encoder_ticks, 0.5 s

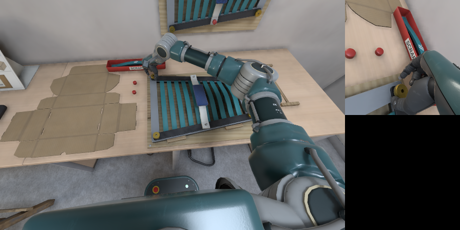R joints 74 22 -80 76 69 -53 9, 648 51 42, 0 0 -100, 71 71 0, 25, tips 14 19 125, 15 74 126, 6 43 74, -10 40 66, -21 39 59. Torso joints 599. Base. Head -6 60. Camera 120 -9 534, 49 -5 -87, -10 -100 0
2888,2298,1139,2910,2830,1441,2154,25,14,19,125,15,74,126,6,43,74,-10,40,66,-21,39,59,599,0,0,2048,1983,2733

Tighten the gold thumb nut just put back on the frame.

2884,2312,1144,2911,2839,1442,2140,23,15,21,124,15,73,125,6,43,74,-10,40,65,-21,39,58,599,0,0,2048,1983,2733
